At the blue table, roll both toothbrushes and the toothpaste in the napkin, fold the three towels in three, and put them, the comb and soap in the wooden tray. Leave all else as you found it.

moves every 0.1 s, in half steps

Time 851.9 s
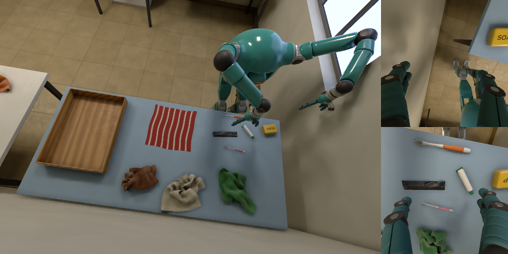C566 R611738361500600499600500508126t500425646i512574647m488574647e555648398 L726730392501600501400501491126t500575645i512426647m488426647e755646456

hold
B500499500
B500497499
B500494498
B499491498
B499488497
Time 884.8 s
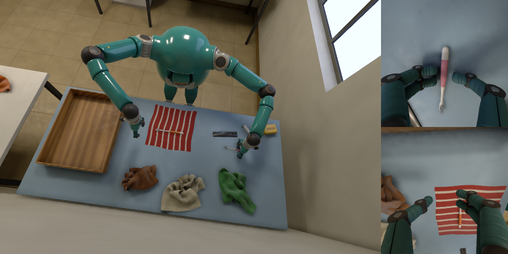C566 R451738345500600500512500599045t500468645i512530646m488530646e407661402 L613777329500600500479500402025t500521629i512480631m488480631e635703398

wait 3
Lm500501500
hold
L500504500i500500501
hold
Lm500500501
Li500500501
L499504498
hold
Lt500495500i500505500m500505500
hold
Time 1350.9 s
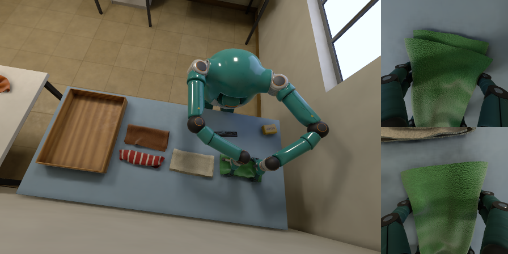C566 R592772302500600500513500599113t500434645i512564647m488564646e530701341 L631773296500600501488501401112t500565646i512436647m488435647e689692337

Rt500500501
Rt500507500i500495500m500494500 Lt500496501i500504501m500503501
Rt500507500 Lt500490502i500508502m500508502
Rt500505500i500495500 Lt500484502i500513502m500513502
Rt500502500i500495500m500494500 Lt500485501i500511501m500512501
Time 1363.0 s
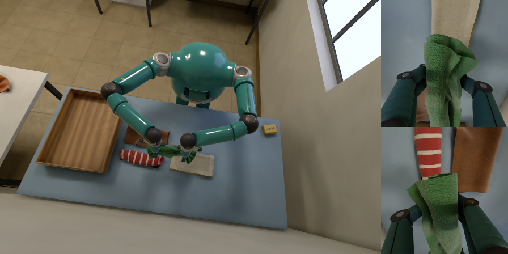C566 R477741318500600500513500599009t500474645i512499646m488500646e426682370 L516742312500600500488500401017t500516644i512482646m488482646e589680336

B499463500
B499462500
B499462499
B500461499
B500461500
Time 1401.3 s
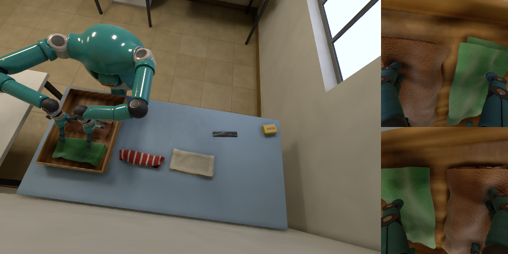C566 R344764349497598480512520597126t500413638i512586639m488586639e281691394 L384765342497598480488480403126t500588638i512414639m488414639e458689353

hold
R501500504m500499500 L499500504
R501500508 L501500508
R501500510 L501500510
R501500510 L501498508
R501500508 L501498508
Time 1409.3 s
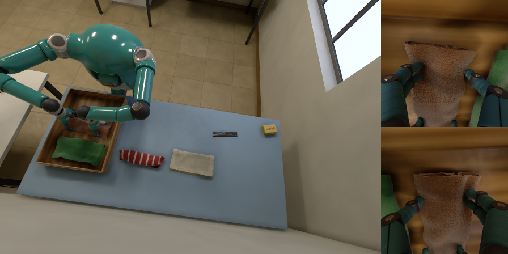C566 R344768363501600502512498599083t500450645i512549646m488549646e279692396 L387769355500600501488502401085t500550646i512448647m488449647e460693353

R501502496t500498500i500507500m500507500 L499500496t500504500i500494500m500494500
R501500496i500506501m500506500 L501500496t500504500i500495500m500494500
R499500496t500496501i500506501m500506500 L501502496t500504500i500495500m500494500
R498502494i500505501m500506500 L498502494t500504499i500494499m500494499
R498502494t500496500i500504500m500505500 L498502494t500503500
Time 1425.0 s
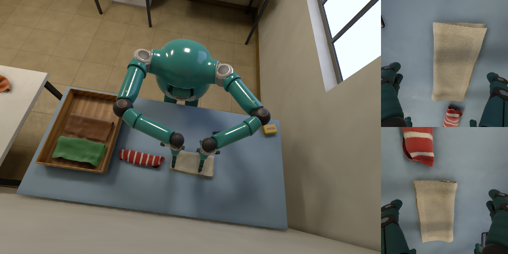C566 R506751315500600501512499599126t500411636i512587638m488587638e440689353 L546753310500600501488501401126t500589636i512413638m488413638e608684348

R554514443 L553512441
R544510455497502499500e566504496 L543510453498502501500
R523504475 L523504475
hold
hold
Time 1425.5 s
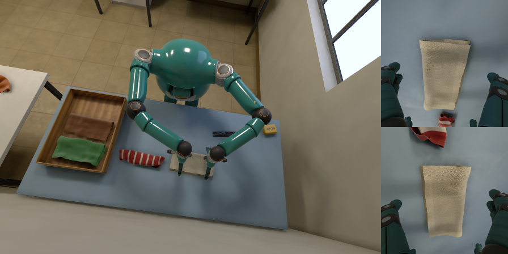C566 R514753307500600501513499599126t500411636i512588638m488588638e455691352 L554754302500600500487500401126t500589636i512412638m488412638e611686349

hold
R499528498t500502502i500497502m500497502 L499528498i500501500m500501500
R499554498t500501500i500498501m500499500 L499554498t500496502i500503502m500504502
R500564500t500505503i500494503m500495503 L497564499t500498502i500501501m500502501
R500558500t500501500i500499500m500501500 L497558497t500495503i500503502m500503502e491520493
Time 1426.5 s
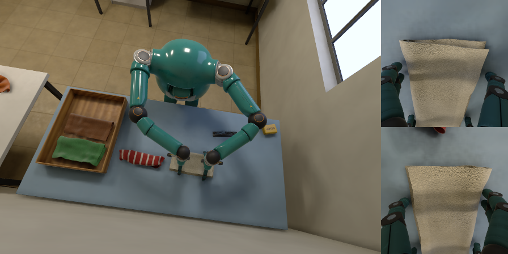C566 R513773307500600500513500599126t500420642i512580642m488581642e455702352 L553774302500600500487500401126t500587638i512415640m488415640e609694347

R500512500i500507497m500506498 L500514500
R500506500
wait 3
Rt500502502i500498502m500497502 Lt500497502i500502501m500503501
R500498500t500503502i500499501m500496502 L500498500m500503502
R500496500t500504502i500498501m500495502 L500496500i500503502m500504502
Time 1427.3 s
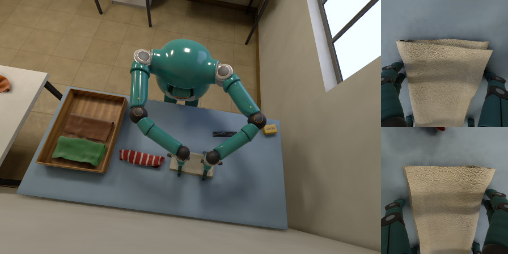C566 R513774307500600500513500599126t500415640i512584641m488583641e456703352 L553775302500600500487500401126t500585639i512416640m488416640e609695347

R500496500m500498501 L500496500i500501500m500500501
R500496500t500506503i500496502m500496502 L500496500t500495502i500504502m500503501
R500496500t500501501i500498502m500499501 L500496500t500496503i500504503m500504503
R500496500t500502501i500492505m500497502 L500496500i500508505m500505503
R500496500t500505503m500493503 L500496500t500495504i500506504m500507505
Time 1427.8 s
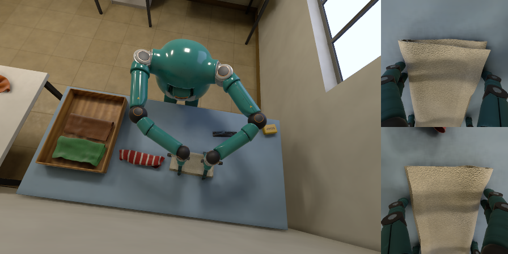C566 R513773307500600500513500599126t500420642i512580643m488579643e455703352 L553774302500600500487500401126t500581642i512420643m488420643e609695347

Rt500508503i500495503m500496502 L500496500t500496502m500505503
R500498500t500502502i500495502m500497502 Lt500496502i500504502m500506502
Rt500501501i500496501m500496501 L500498500t500496501i500504501
Rt500503500i500495500m500493501 Lt500497501i500505501m500505500
Ri500495500 Lt500497500i500505500
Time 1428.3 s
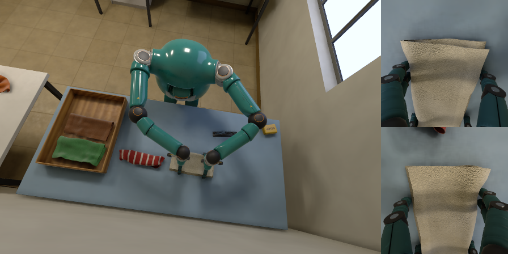C566 R513772307500600500513500599126t500426645i512571647m488571646e455702352 L553773302500600500487500401126t500575645i512428647m488428647e609694347

Rt500504500 Lt500497500i500503500
Rt500503501i500497501m500497501 Lt500496502i500502501m500503501
Rt500509503i500493502m500493502 Lt500490503i500506502m500508502
Rt500514504i500489503m500488503 Lt500486504i500511503m500512503
Rt500513503i500490502 Lt500487502
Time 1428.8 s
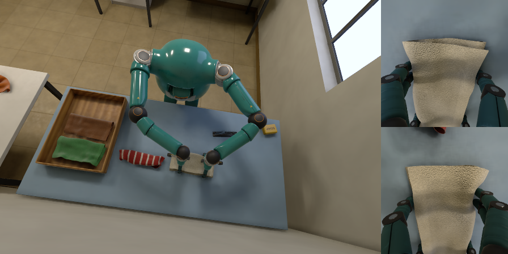C566 R513772307500600500513500599111t500435648i512563648m488563648e455702352 L553773302500600500487500401112t500565648i512435648m488436648e609694347

Rt500510502i500493501m500492501 Lt500490501i500508501m500507501
Rt500508500i500495500m500495500 Lt500493500i500506500m500505500
Rt500508500i500496500m500496500 Lt500495500i500506500m500505500
Rt500505499i500498499m500498499 Lt500498499i500504499m500503499
Rt500507499i500495499m500495499 Lt500495499i500506500m500506500
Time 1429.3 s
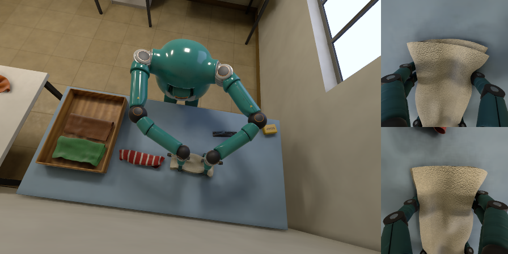C566 R513772307500600500513500599092t500445648i512554649m488554649e455702352 L553773302500600500487500401093t500554649i512443649m488445649e609694347

Rt500508499i500494499m500493499 Lt500493499i500507500m500507500
Rt500509499i500493499m500492499 Lt500492499i500508500m500508500
Rt500510499i500492499m500492499 Lt500493499i500509499m500508499
Rt500509499i500492499m500492499 Lt500494499i500508499m500508499
Rt500510498i500491499m500492499 Lt500493499i500508499m500508499
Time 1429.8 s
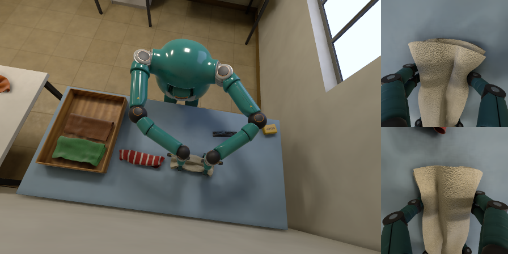C566 R513772307500600500513500599072t500456647i512545647m488544647e455702352 L553773302500600500487500401074t500545647i512453648m488454648e609694347

Rt500510498i500491499m500491499 Lt500492498i500509499m500509499
Rt500512498i500488499m500488499 Lt500491498i500510499m500509499
Rt500513498i500487498m500487498 Lt500488497i500513498m500512498
Rt500512498i500488498m500487498 Lt500487498i500513498m500513498
Rt500511498i500489498m500488498 Lt500488498i500512498m500512498
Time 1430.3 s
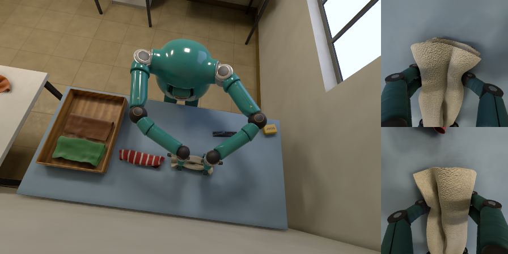C566 R513772307500600500513500599039t500472644i512529645m488528645e455702352 L553773302500600500487500401045t500531644i512468645m488468646e609694347

Rt500509498i500490499m500490499 Lt500490498i500511499m500511499
Rt500508498i500491499m500492499 Lt500491498i500509499m500510499
Rt500508499i500492500m500493500 Lt500492498i500509499m500509499
Rt500508499m500493500 Lt500492499i500507499m500508499
Rt500507499i500494499m500494499 Lt500493499i500507499m500507499
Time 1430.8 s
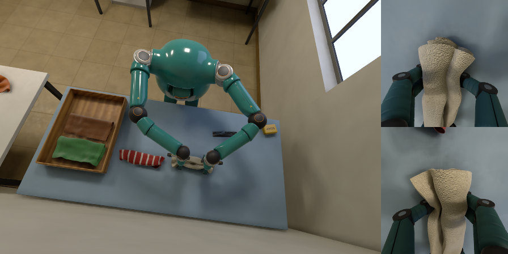C566 R513772307500600500513500599020t500481643i512519645m488518645e455702352 L553773302500600500487500401023t500520642i512480644m488480645e609694347

Rt500507499i500493499m500493499 Lt500493499i500506499m500507499
Rt500508498i500493499m500493499 Lt500493499i500506499m500507499
Ri500493499m500494499 Li500506499m500507499
Rt500508497i500493498m500494498 Lt500493498i500507499
Rt500509497i500493498m500494498 Lt500493498i500507499m500507498
Lt500492498i500507499m500508498
Li500507498
Lm500508498
Lt500492498i500508498m500508498
hold
Lm500508498
Lt500491497i500508498m500509498
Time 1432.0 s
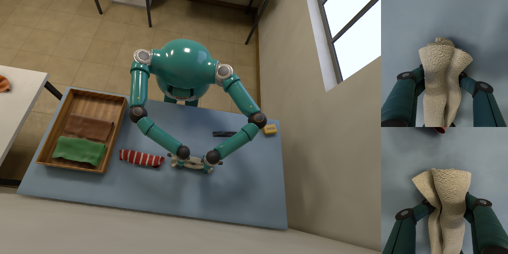C566 R513772307500600500513500599014t500483643i512516645m488514645e455702352 L553773302500600500487500401015t500516644i512484646m488484646e609694347

hold
hold
Li500509498m500509497
Lt500490497
hold
Lm500510497
Li500509497
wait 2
R500492500 L500492500t500490496
R500480500e497482499 L500480500
R500472500e497476499 L500472500
R500468500i500493498m500494498 L501470502
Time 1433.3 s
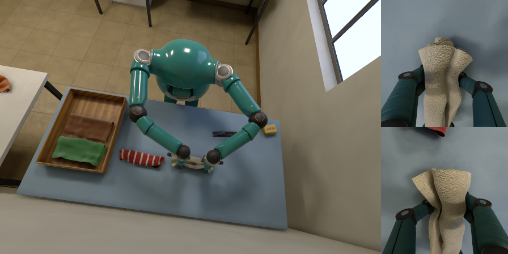C566 R514768307500600500513500599014t500484643i512515645m488513645e455699352 L553770302500600500487500401014t500516644i512484646m488484646e609693348

R498466501 L500466500
R497464499 L500464500
R496458499 L496458501
R492452503 L492452501
R486446503 L488446502
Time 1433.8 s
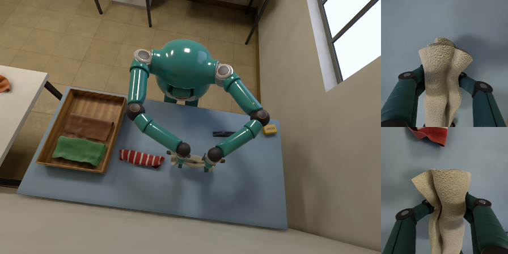C566 R513757307500600500513500599013t500484644i512515645m488513645e453694352 L552758302500600500487500401014t500516644i512484646m488484646e610688348

R484444502 L484444503
R484450502 L486450503
R485462501 L488462502
R492480501 L494480500
hold
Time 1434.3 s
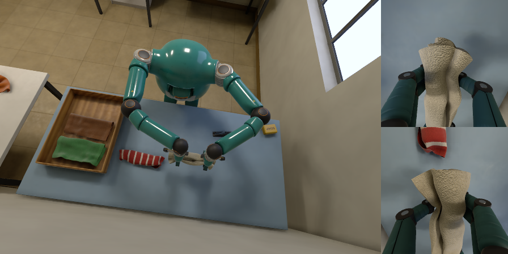C566 R509746307500600500513500599013t500484644i512514645m488513645e450688352 L549747302500600500487500401014t500516644i512484646m488484646e608683348

R500500500 L500500500
hold
R496498501e496490501 L496498501
R472494504 L473494501e478490491
R443486505 L444488505
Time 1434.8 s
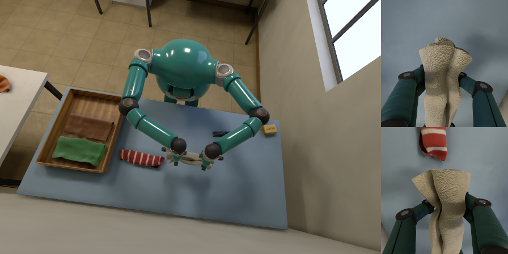C566 R505744308500600500513500599013t500484644i512514645m488513645e447686353 L545746302500600500487500401014t500516644i512484646m488484646e606683347

R422484506 L424482508
R413484507 L416482508
R412484508 L413484507
R412488510 L412488508
R410494510e428490530 L410494509
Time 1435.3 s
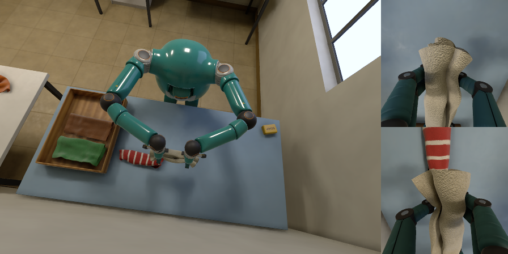C566 R481741310500600500513500599013t500484644i512514645m488513645e427685357 L521742304500600500487500401014t500516644i512484646m488484646e588681341

R408498509 L410498509
R408500509 L410500509
R412502510 L412500508
R422500508 L424500508
R439500507 L441500506
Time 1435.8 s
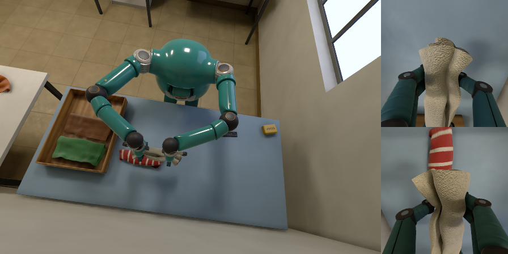C566 R458741312500600500513500599013t500484644i512514645m488513645e409684366 L497742306500600500487500401014t500516644i512484646m488484646e566682339

R467498503 L467500503
R490500501
hold
hold
hold
hold
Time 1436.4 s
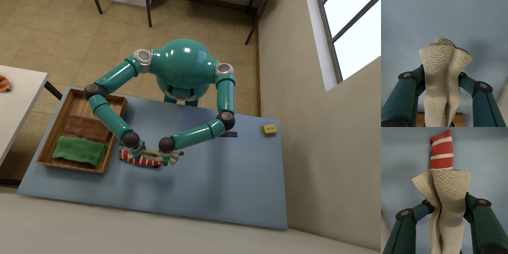C566 R455741312500600500513500599013t500484644i512514645m488513645e406685368 L495742306499600500487500401014t500516644i512484646m488484646e562682339

B500498500
B500495500
B500492500
L498500501499500498500 B500489500
B500487500
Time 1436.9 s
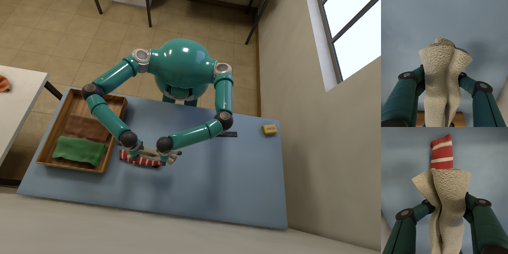C566 R452741312500600500513500599013t500484644i512514645m488513645e403685368 L492742307500600500487500401014t500516644i512484646m488484646e559682339

B500484500
B500481500
R498500501 B500478500
B499476500
B499474499
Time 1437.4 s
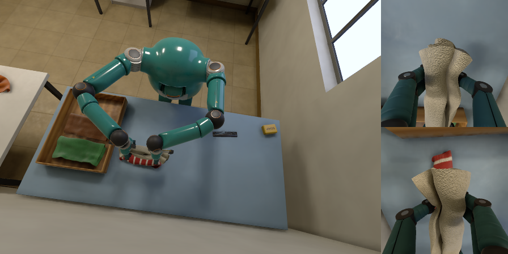C566 R441741314500600500513500599013t500484644i512514645m488513645e392685370 L481742308500600500487500401014t500516644i512484646m488484646e548682341

B500472499
B500470500
B500468500
B500466500
B500465500
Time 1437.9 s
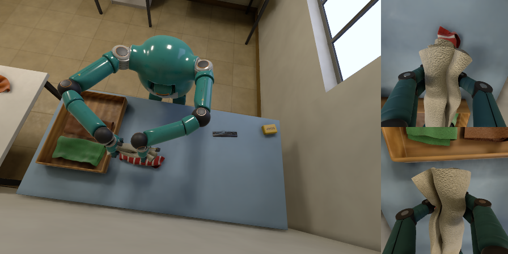C566 R424741316500600500513500599013t500484644i512514645m488513645e375685372 L463742310500600500487500401014t500516644i512484646m488484646e531682343

B499464500
B499462500
B500462500
B500462499
B500461499
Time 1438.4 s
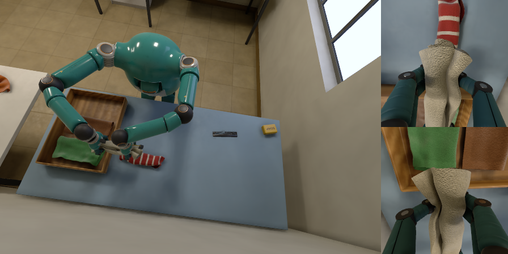C566 R403741319500600500513500599013t500484644i512514645m488513645e355685375 L443742313500600500487500401014t500516644i512484646m488484646e510682346

B500461500
B499461500
B499462500
B500463500
B500463500
